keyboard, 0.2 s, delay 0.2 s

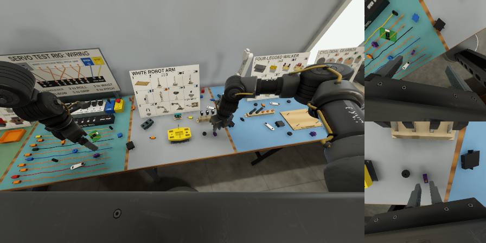R 202 603 372, 0 100 0, 91 0 40, 22. L -405 467 233, 0 100 0, 78 0 -62, 110. Base. Head 0 55. Camera 1476, 0 82 57, 100 0 0

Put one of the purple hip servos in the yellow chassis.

R> f1
